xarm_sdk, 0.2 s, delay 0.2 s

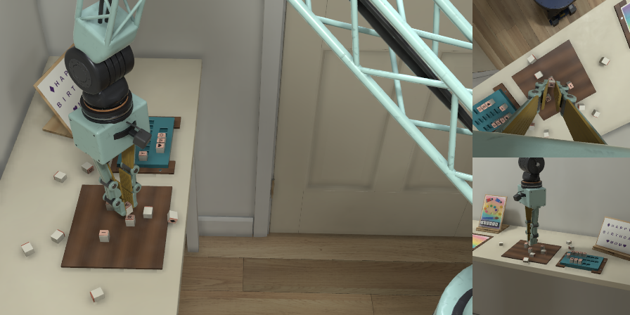R 639 -429 75, 0 1 -100, 64 77 1, 17. Base. Camera 406 424 1035, 1 -71 -70, -100 -2 1
arm.set_servo_cartesian([639.4, -428.6, 74.8, 179.7, -0.6, 140.5])
arm.set_gripper_position(81)
base.move(0.0, 0.0, 0.0)

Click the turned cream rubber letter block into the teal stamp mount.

arm.set_servo_cartesian([648.4, -522.0, 73.8, 180.1, 0.2, 122.8])
arm.set_gripper_position(44)
base.move(-0.1, 0.0, 0.0)
